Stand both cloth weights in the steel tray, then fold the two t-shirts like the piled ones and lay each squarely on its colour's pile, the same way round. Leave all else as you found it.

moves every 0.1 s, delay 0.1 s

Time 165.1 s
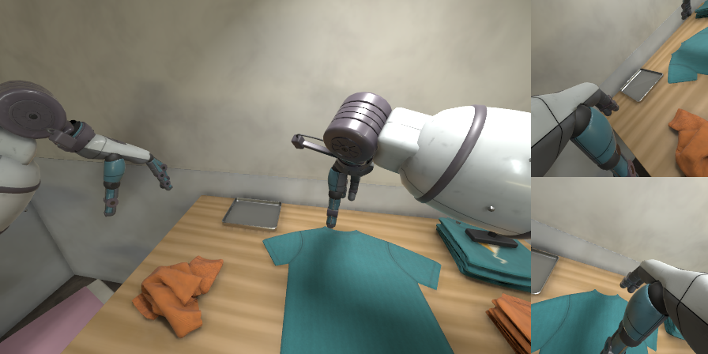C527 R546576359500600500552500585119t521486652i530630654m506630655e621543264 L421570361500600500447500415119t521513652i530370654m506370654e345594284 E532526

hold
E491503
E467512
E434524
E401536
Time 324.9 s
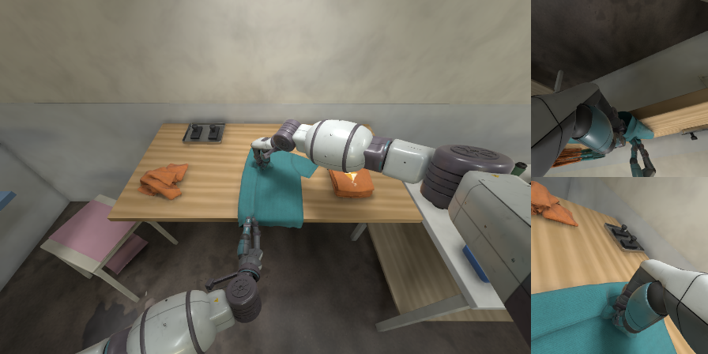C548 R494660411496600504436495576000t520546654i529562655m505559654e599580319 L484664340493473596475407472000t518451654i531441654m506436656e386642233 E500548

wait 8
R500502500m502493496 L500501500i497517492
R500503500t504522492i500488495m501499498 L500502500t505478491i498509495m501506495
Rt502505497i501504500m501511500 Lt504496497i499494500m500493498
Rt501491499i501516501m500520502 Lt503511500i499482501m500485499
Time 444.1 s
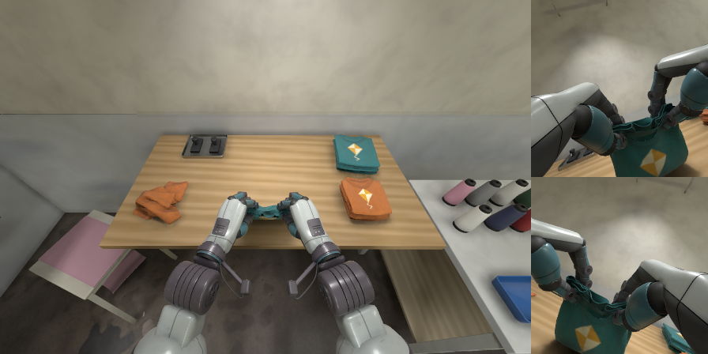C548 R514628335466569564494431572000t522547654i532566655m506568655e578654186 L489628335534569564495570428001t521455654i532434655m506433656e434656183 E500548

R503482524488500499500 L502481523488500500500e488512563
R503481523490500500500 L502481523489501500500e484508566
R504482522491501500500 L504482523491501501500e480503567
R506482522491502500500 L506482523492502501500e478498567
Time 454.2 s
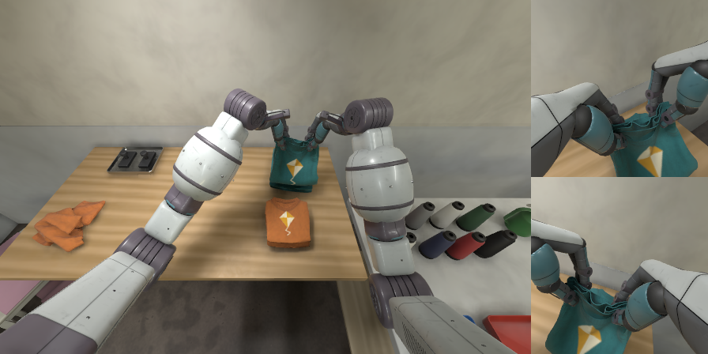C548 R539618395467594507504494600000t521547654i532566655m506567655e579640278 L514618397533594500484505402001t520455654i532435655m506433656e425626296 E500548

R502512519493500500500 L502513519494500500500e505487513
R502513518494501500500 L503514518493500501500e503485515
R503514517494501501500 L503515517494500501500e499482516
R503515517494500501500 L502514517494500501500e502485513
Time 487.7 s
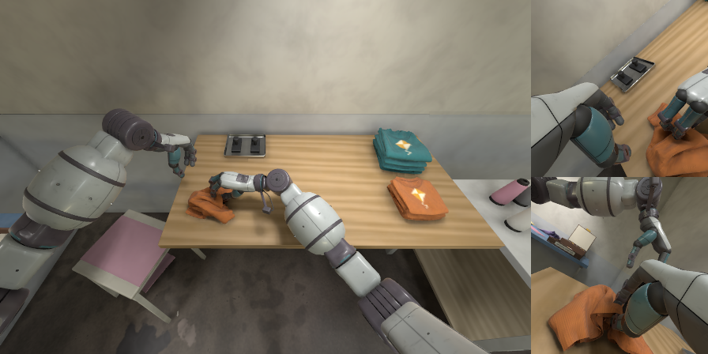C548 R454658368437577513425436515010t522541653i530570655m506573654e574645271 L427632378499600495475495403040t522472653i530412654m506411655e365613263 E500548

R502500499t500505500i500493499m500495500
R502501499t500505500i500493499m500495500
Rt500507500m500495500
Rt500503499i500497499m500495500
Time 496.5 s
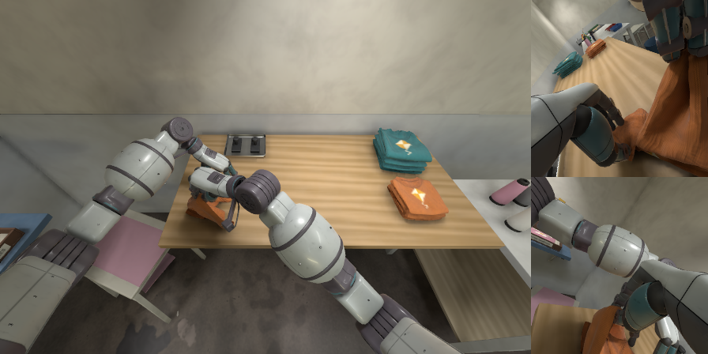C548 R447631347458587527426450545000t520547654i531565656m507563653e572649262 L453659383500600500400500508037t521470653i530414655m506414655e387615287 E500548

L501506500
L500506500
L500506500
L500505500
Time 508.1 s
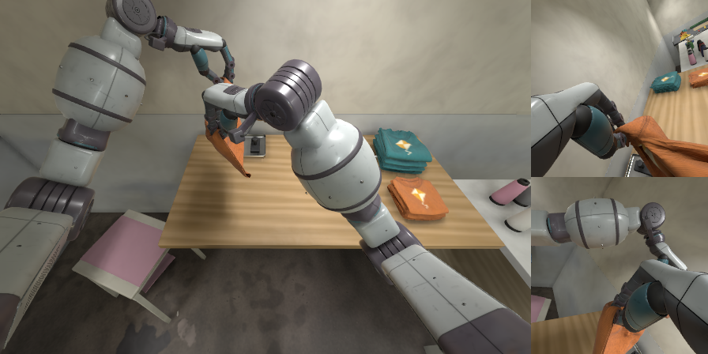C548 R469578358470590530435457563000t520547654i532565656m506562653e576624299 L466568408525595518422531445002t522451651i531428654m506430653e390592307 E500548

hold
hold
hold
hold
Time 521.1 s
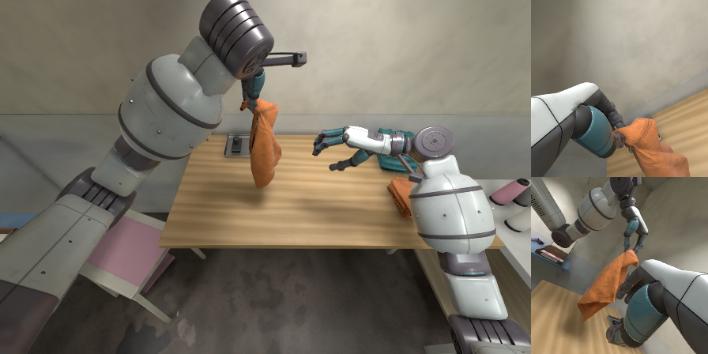C548 R546609365440577522428436526056t522520654i530596655m506597655e614637254 L490570379497597524510525404001t519451651i529429654m506429654e407594314 E500548

hold
hold
hold
hold
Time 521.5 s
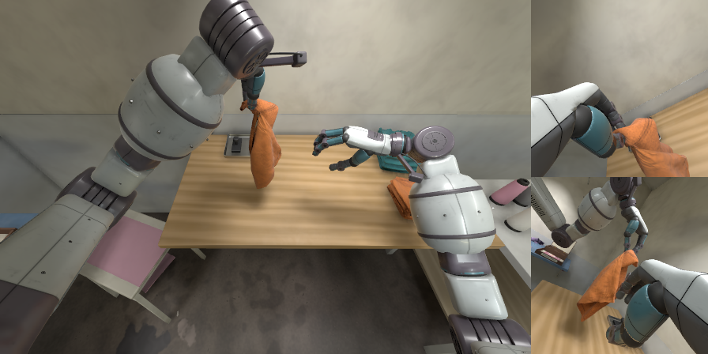C548 R546609365440577522428436526056t522520654i530596655m506597655e614637254 L490570379497597524510525404001t519451651i529429654m506429654e407594314 E500548

hold
L500500500500503500500
L500500499500507500500
L499500499500511500500
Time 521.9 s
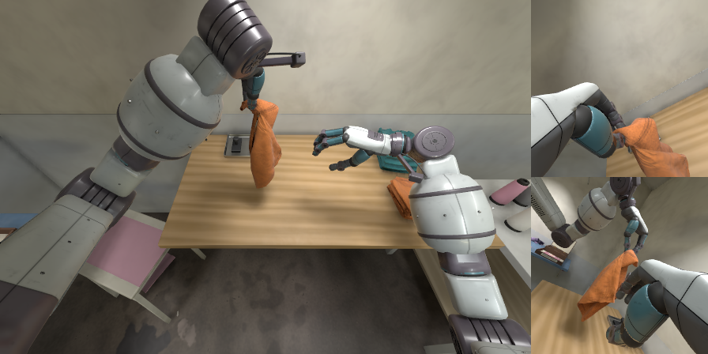C548 R546609365440577522428436526056t522520654i530596655m506597655e614637254 L490570378498597524507525403001t519451651i529429654m506429654e407595314 E500548

L498500498499514500500e483501492
L498500498499515500500
L498500499500515500500
L499501499500515500500
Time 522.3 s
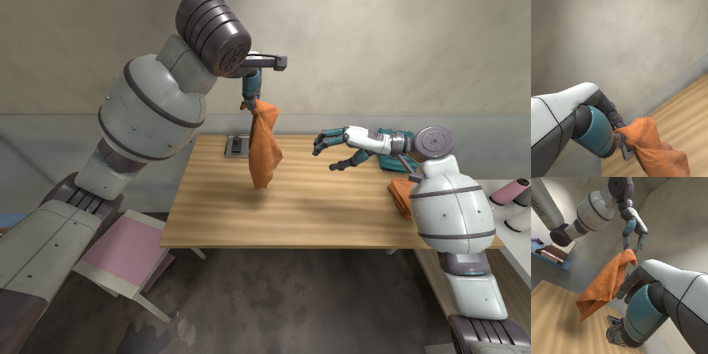C548 R546609365440577522428436526056t522520654i530596655m506597655e614637254 L489570378502597524484524404001t519451651i529429654m506430654e399595310 E500548

L498500499500515499500
L498500498499515499500
L498500498499515500500
L499500499500515500500
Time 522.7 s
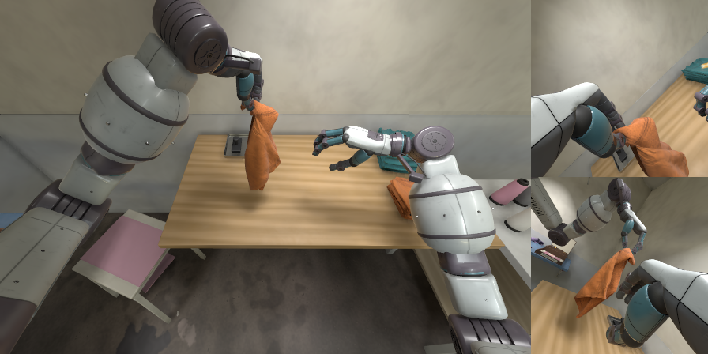C548 R546609365440577522428436526056t522520653i530596655m506597655e614637254 L489570377507597522466523409001t520451651i529429654m506430654e395596307 E500548

L499500499499515499500
L499500499499515500500m500508497
L498500499500515500500
L498500498500515500500i500518493
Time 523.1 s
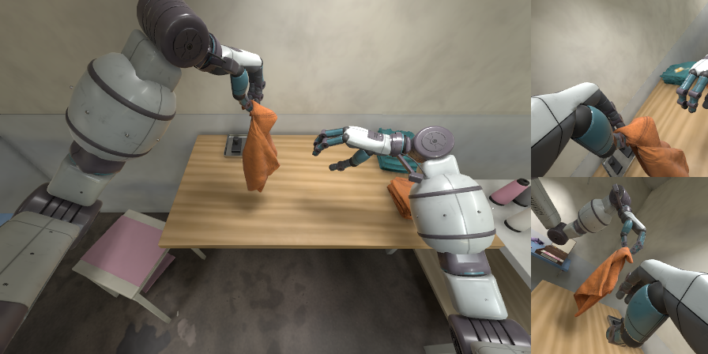C548 R546609365440577522428436526056t522520653i530596655m506597655e614637254 L489570376511598519446522419001t520451652i529429654m506430654e391596305 E500548

L499501498499515499500t504477491
L499500499499514499500
L499500499499514500500
L499500499499515500500
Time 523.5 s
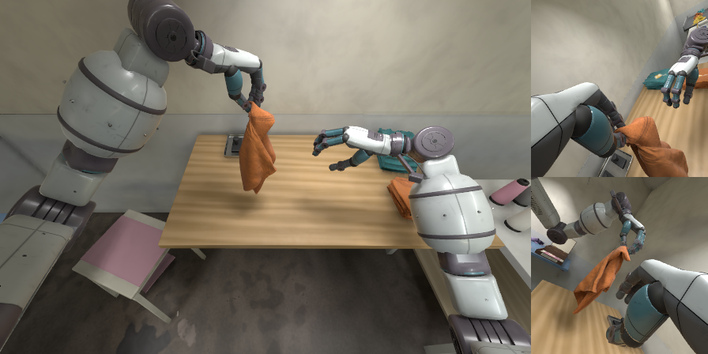C548 R546609365440577522428436526056t522520654i530596655m506597655e614637254 L488570375515598516429522433001t521451652i530429654m506431654e388596304 E500548

L499501498499515500500i499519493
L499500498499515500500
L499499499500515500500
L499500499500515500500t504476490m500508496
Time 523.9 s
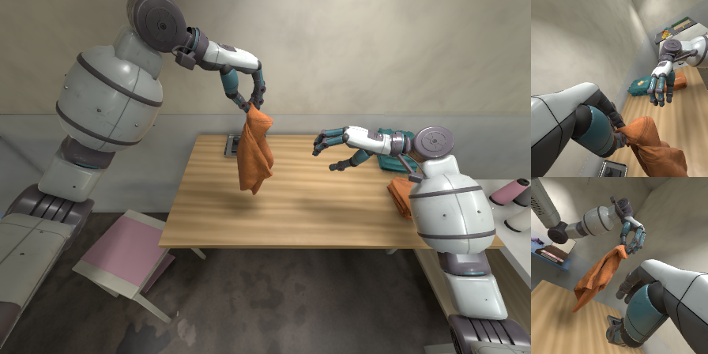C548 R546609365440577522428436526056t522520654i530596655m506597655e614637254 L488570374518598511414521453001t521451652i530429655m506431654e388595304 E500548

L499500498500515501500
L500500498500515501500
L500499498500515501500m501507497
L500500498499515501500
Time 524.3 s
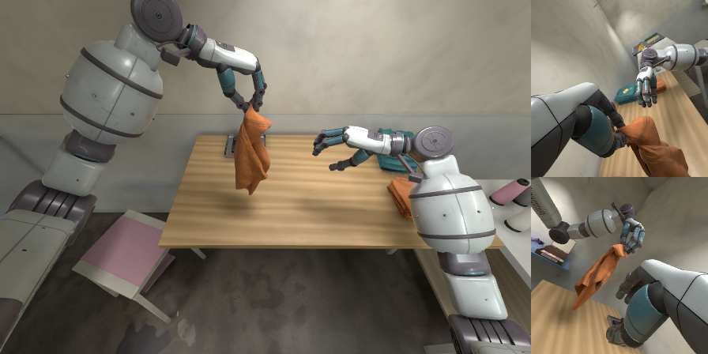C548 R546609365440577522428436526056t522520653i530596655m506597655e614637254 L488570374519598507407520471000t521451652i529429655m505432653e389594306 E500548

L500500498499515500500
L500500498499514500500
L499499499500514501500
L499500498500515501500
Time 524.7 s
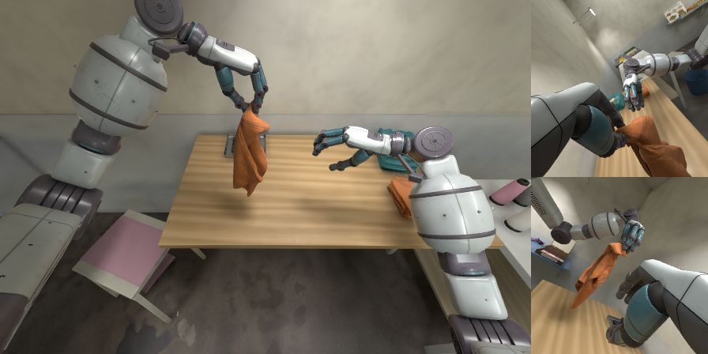C548 R546609365440577522428436526056t522520654i530596655m506597655e614637254 L488570372519598502402520495000t521451652i529429655m506432653e393592309 E500548

L500500498500515501500
L500500498500515501500
L500499498500515501500
L500500498499515501500
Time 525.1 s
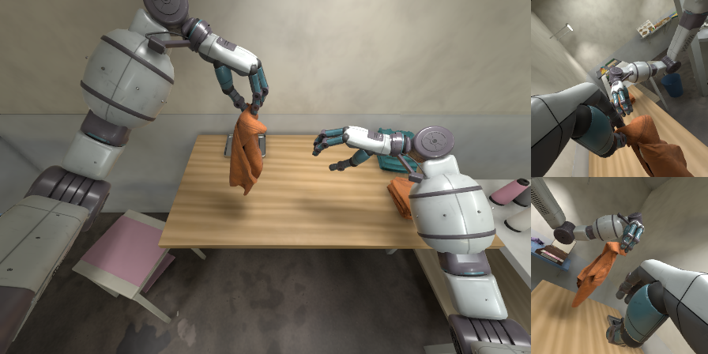C548 R546609365440577522428436526056t522520654i530596655m506597655e614637254 L487570371519598498403519517000t522451652i529429655m506433653e398589313 E500548

L500500498499515501500
L501500497500515501500e504486509
L501499497500515501500e497480508
L499499498500514501500e496477508
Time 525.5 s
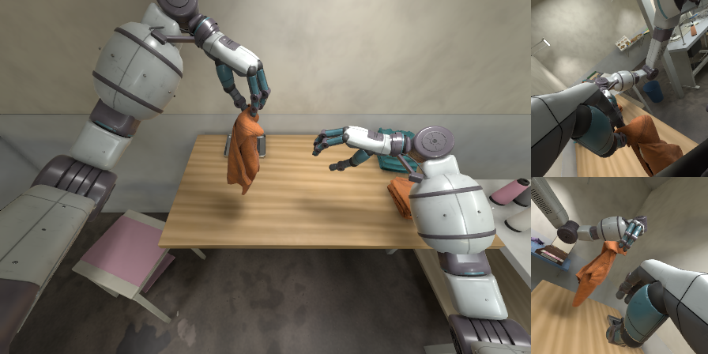C548 R546608365440577522428436526056t522520654i530596655m506597655e614637253 L487570370517598494409518539000t522451652i529429655m506433653e400583316 E500548

L500499498500514500500e498478507
L500499498500513500500e498479507
L500500498500512501500e498480506
L500500498500509501500i500520492e499483505
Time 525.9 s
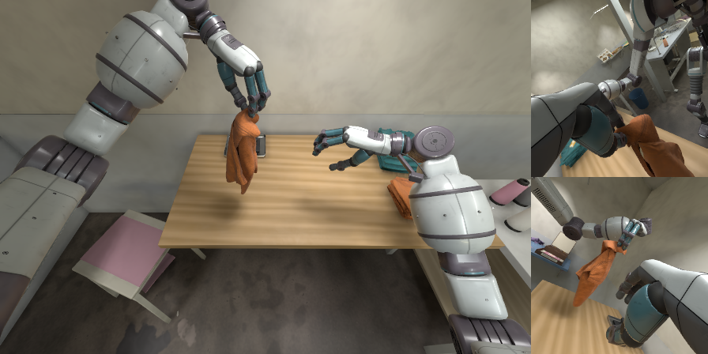C548 R546609365440577522428436526056t522520654i530596655m506597655e614637253 L487570369514599491419517556000t522451652i529428655m506433653e399575319 E500548

L500499499500506500500e499487503
L500500499500504500500
hold
hold
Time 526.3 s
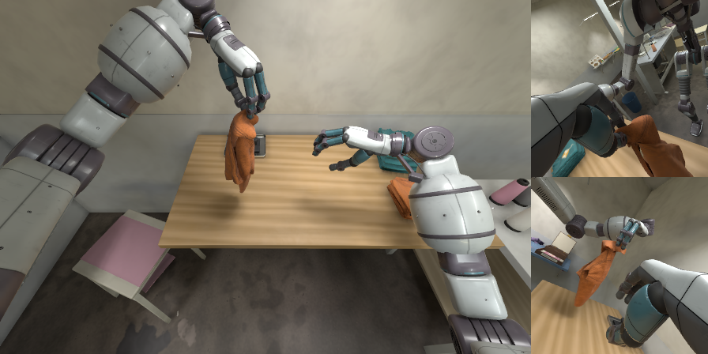C548 R546609365440577522428436526056t522520654i530596655m506597655e614637254 L487570368514599490422517561000t523451652i531429655m506433653e399572320 E500548

hold
hold
hold
hold
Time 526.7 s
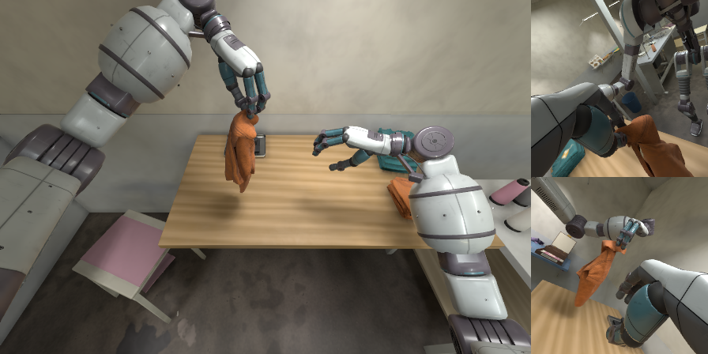C548 R546609365440577522428436526056t522520654i530596655m506597655e614637254 L487570368514599490422517561000t523451652i531429655m506433653e399572320 E500548

hold
hold
hold
hold
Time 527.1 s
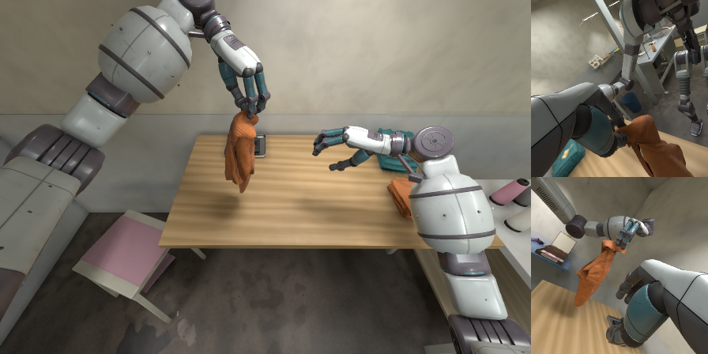C548 R546609365440577522428436526056t522520654i530596655m506597655e614637254 L487570368514599490422517561000t523451652i531429655m506433653e399572320 E500548

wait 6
R503501497499502503500 L501500500e497496500
R507501494498503507500 L503500501500499500500e496492501
R510503491496505511500 L505499501e496491501
R513503490495506513500 L506498501500499500500e498491501
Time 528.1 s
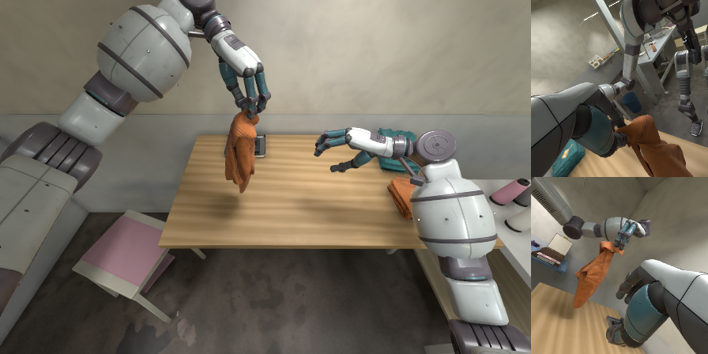C548 R547609364437574522431433528056t522520654i530596655m506597655e613638250 L488570368514599490422517560000t523451652i531429655m506433653e398570320 E500548

R514504489495506514500 L507499501500499500500e501495502
R513504490495507514500 L508499502500498500500e503498502
R511506490494507514500 L509500502e504499502
R510505491495507514500 L509499501500499500500
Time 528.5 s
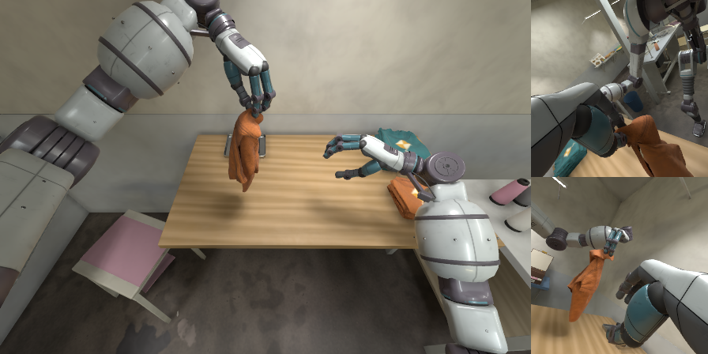C548 R552610359425562523449423540056t522520654i530596655m506597655e608645239 L491569369514599490421517558000t523451652i531429655m506433653e398567321 E500548

R510505492495506513500 L510499501500499500500
R509505492495506514500 L510500502500498500500
R508505493494507514500 L511499502
R507506494494507514500 L511500502500499500500
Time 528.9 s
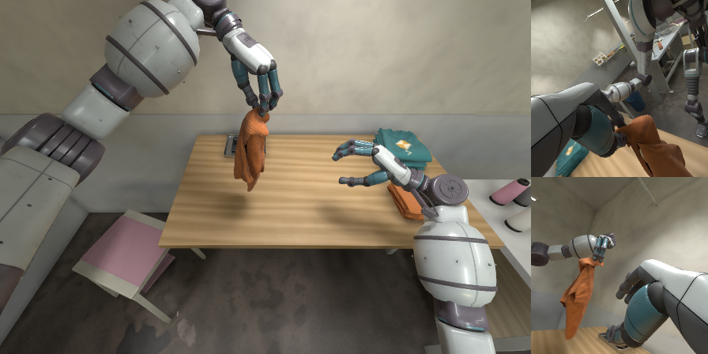C548 R557611355415545527474418552056t522520654i530596655m506597655e598652226 L496569370514599490419517556000t523451652i531429655m506433653e401567322 E500548

R506505495495507514500 L511499502500499500500
R505506495495507514500 L512499502500498500500
R503505496495506514500 L512499502
R502506497495506513500 L512499503
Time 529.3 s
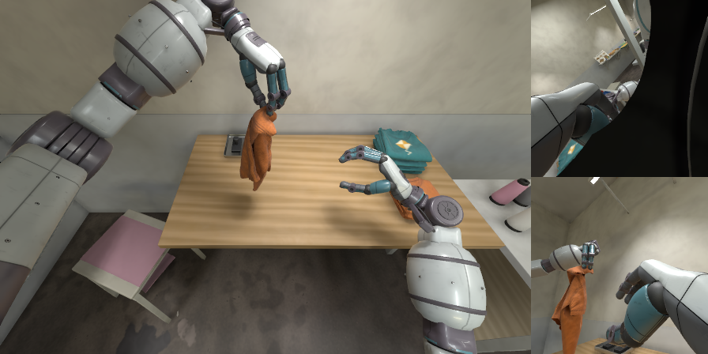C548 R559612354411531533494420559056t522520654i530596655m506597655e590655219 L500569371514599490418517555000t523451652i531429655m506433653e404567324 E500548

R501506498495507514500 L512500503500498500500
R500506498495507514500e482504480 L513500502
R499505499495507514500e493501478 L513499502501498500500
R500506499494507514500e496499478 L515498502501497499500
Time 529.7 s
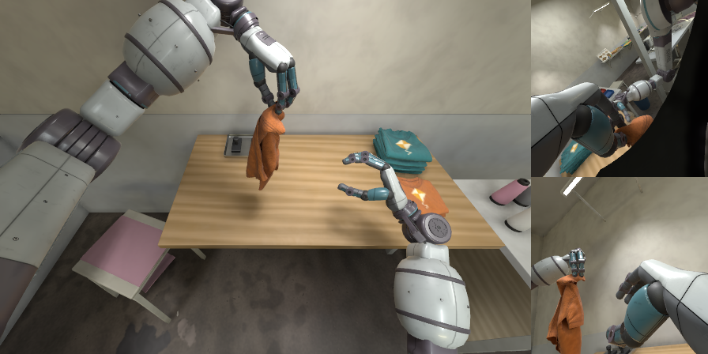C548 R560614353409513540519427565056t522520654i530596655m506597655e580658209 L506569372514599491417517553000t522451652i531429655m506433653e409566325 E500548

R500506500494507514500e494500480 L517499502
R498506500495507514500e493500482 L517499503500498500500
R498507500495507514500e492500482 L517499504500497500500
R498506501495507514500e490500484 L517498504500497500500
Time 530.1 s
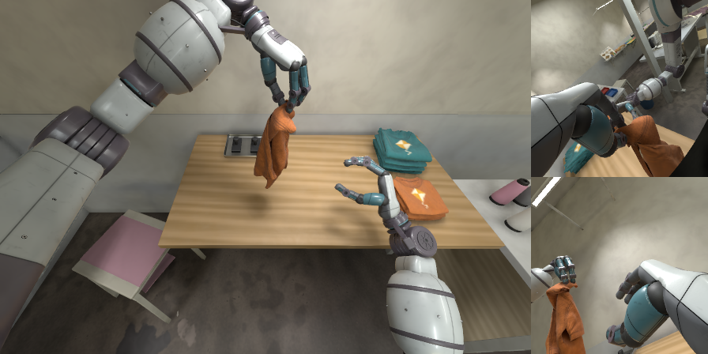C548 R560616353412500548537437568056t522520654i530596655m506597655e578657203 L512568373515599491415517550000t522451652i531429655m506433653e412566327 E500548

R497506501495507513500e488500486 L518499503500498500500
R496506502495507514500e480501489 L519499503500498500500
R496507503494507514500e472503491 L520499504501498500500
R495507504494506513500e468503494 L520499504501497500500
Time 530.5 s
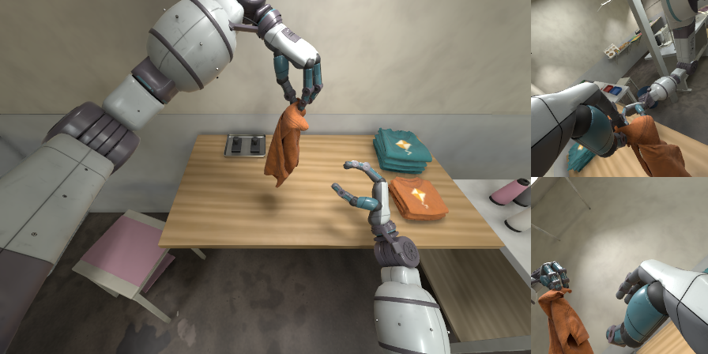C548 R559619355420485558558455568056t522520654i530596655m506597655e569658196 L521568375515599492413517547000t522451652i531429655m506433653e419564329 E500548

R495506503495506512500e471502495 L518499503
R496504503496506511500e475501496 L516498503500498499500
R497504503497504508500 L513500502
R497502503498503506500 L509500502500499500500
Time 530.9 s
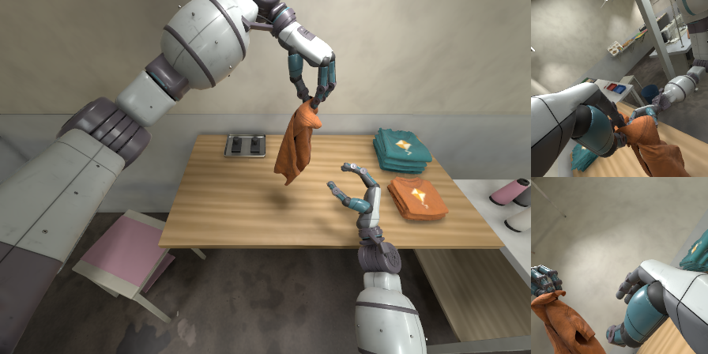C548 R558620356428477565569469565056t522520654i530596655m506597655e560659194 L528567377515599492412517544000t522451652i531429655m506433653e423563330 E500548

L505499501
R499501500
R500500500500500500500 L500500500
R500500500
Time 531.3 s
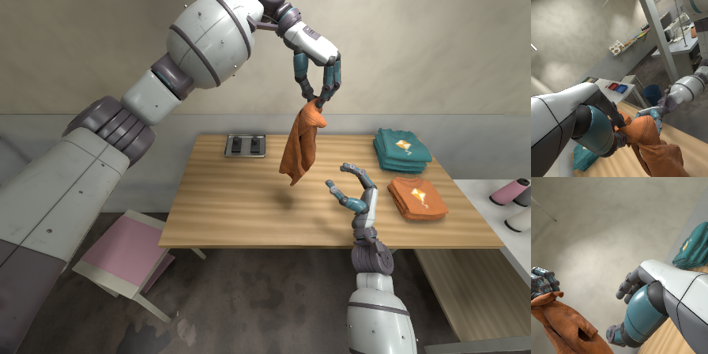C548 R557621357431474568573474564056t522520654i530596655m506597655e556659194 L531567377515599493411517543000t522451652i531429655m506433653e425563330 E500548

L500500500
hold
hold
hold
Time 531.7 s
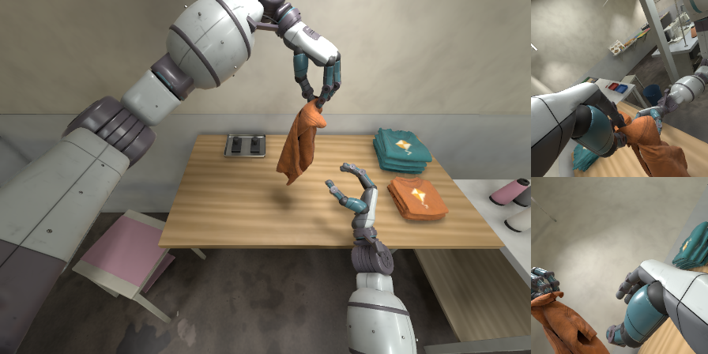C548 R557621357431474568573474564056t522520654i530596655m506597655e556659194 L531567377515599493411517543000t522451652i531429655m506433653e425563330 E500548

hold
hold
hold
hold
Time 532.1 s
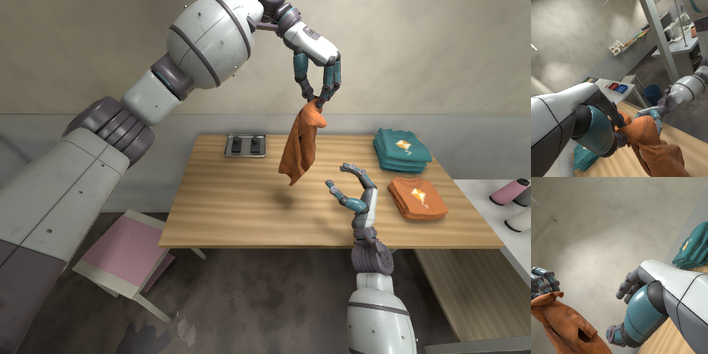C548 R557621357431474568573474564056t522520654i530596655m506597655e556659194 L531567377515599493411517543000t522451652i531429655m506433653e425563330 E500548

hold
hold
hold
hold
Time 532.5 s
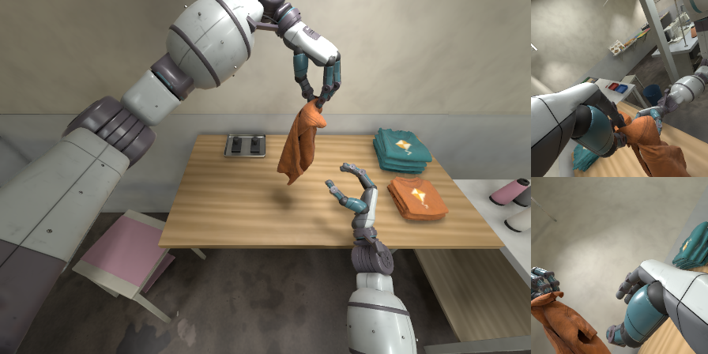C548 R557621357431474568573474564056t522520654i530596655m506597655e556659194 L531567377515599493411517543000t522451652i531429655m506433653e425563330 E500548

hold
hold
hold
hold
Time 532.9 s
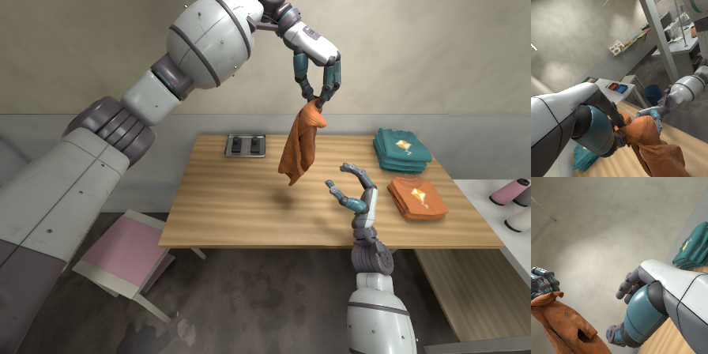C548 R557621357431474568573474564056t522520654i530596655m506597655e556659194 L531567377515599493411517543000t522451652i531429655m506433653e425563330 E500548

hold
hold
hold
hold
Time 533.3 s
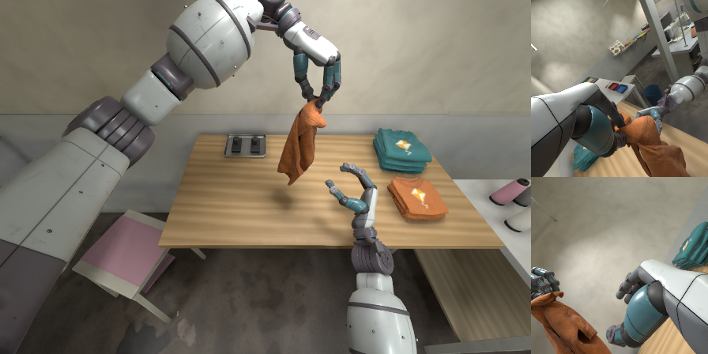C548 R557621357431474568573474564056t522520654i530596655m506597655e556659194 L531567377515599493411517543000t522451652i531429655m506433653e425563330 E500548

hold
hold
R499500504
R498500509
R496499514
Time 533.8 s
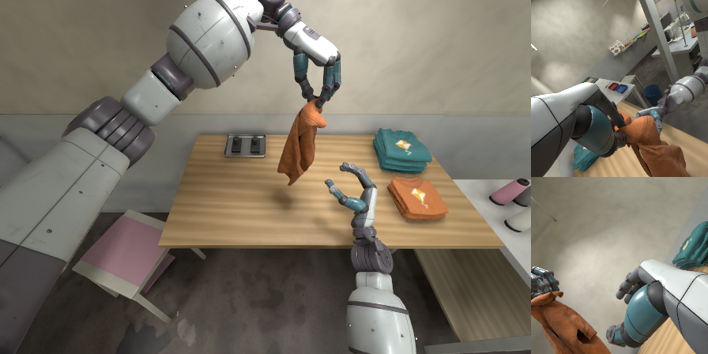C548 R557621359431474568573474564056t522520654i530596655m506597655e556659196 L531567377515599493411517543000t522451652i531429655m506433653e425563331 E500548

R495498517
R493498518
R493498518
R492497517
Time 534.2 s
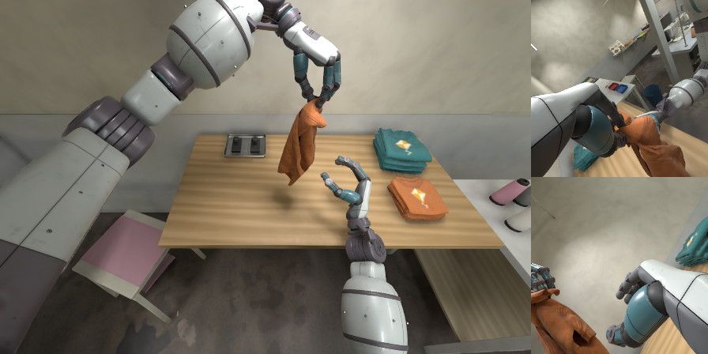C548 R554620365431474568572474564056t522520654i530596655m506597655e556660201 L531567377515599493411517543000t522451652i531429655m506433653e425563330 E500548

R490498516
R489498516
R489497516e500501514
R488497515
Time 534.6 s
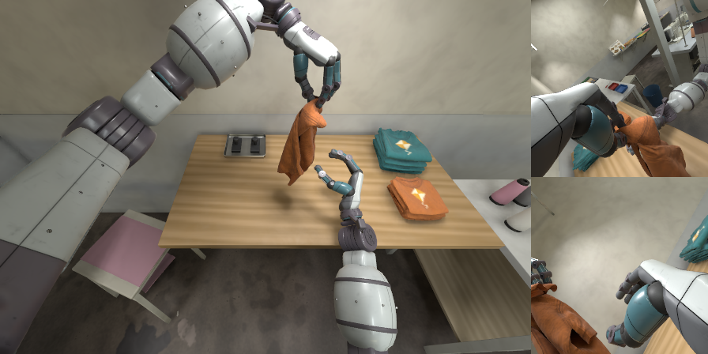C548 R550619373431474568573474564056t522520654i530596655m506597655e554661209 L531567377515599493411517543000t522451652i531429655m506433653e425563330 E500548

R487498513
R486497511
R484497509
R482497505e496500504
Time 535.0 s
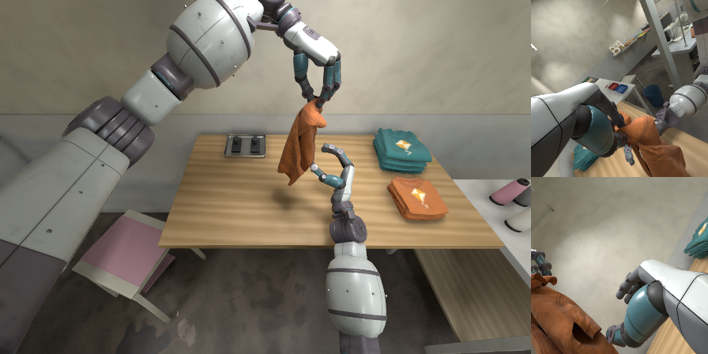C548 R543618378431474568573474564056t522520654i530596655m506597655e551661215 L531567377515599493411517543000t522451652i531429655m506433653e425563330 E500548

R482497501e499500500
R484498499e497500498
R485498499e496500498
R488498499e498500499
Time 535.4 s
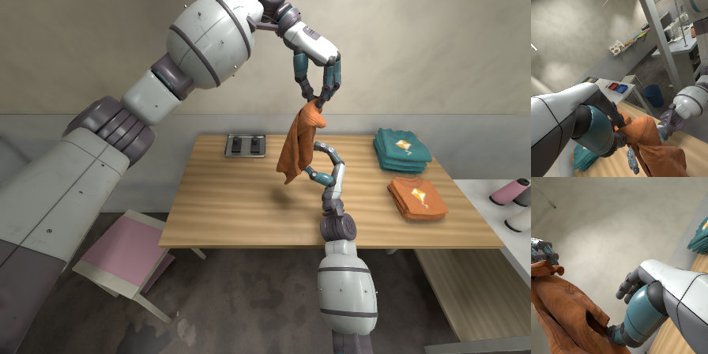C548 R536617379431474568573475564056t522520654i530596655m506597655e549661215 L531567377515599493411517543000t522451652i531429655m506433653e425563331 E500548

R491499499e499500499
hold
hold
hold
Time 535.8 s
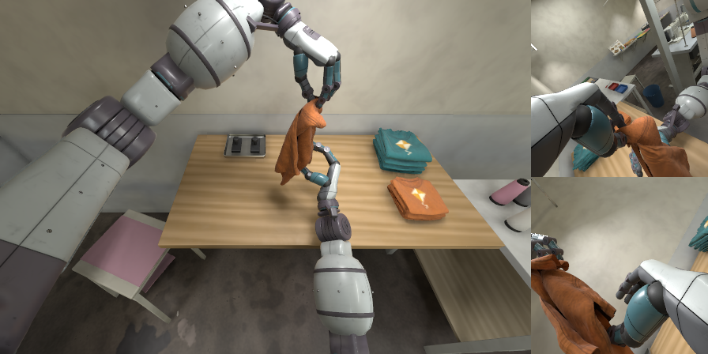C548 R533616378431474568573474564056t522520654i530596655m506597655e549661215 L531567377515599493411517543000t522451652i531429655m506433653e425563330 E500548

hold
hold
hold
hold
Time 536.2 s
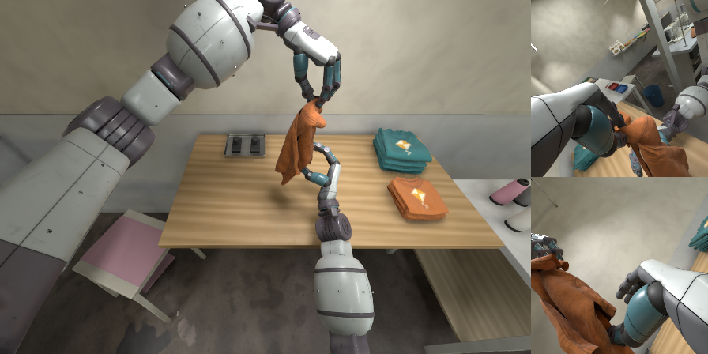C548 R533616378431474568573474564056t522520654i530596655m506597655e549661215 L531567377515599493411517543000t522451652i531429655m506433653e425563330 E500548

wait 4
R500496500
R501492501
R502488502
R503486503
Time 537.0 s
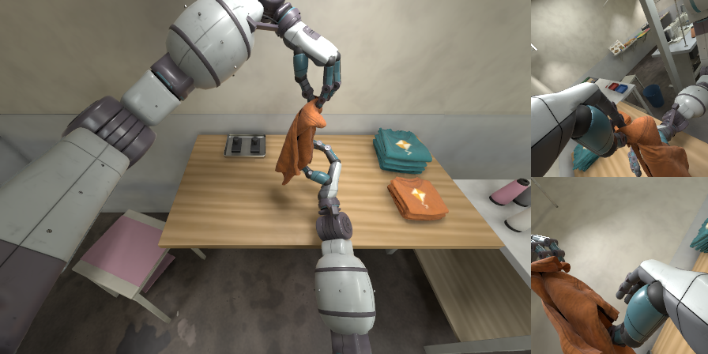C548 R534614379431474568573474564056t522520654i530596655m506597655e550661215 L531567377515599493411517543000t522451652i531429655m506433653e425563330 E500548

R503485502
R502485501
R502488500
R501492500
